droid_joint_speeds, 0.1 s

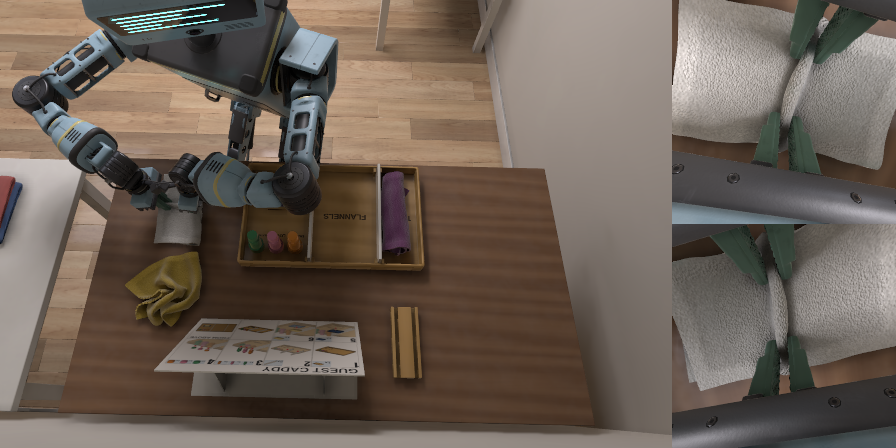R joints 113 31 -92 108 90 -76 -35, 449 -61 21, -8 21 -97, 94 35 0, 11. L joints 125 23 -106 115 82 -64 24, 428 16 21, 9 -21 -97, -94 -35 -1, 11. Torso joints 370. Base. Camera 779 596 1157, -37 -13 -92, -37 93 1

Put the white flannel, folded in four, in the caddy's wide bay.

[0.09, 0.01, 0.08, 0.06, 0.10, -0.10, 0.05, 0.95, 0.09, 0.02, 0.10, 0.05, 0.12, -0.09, 0.00, 0.95, 0.000, 0.000, 0.000, 0.00]
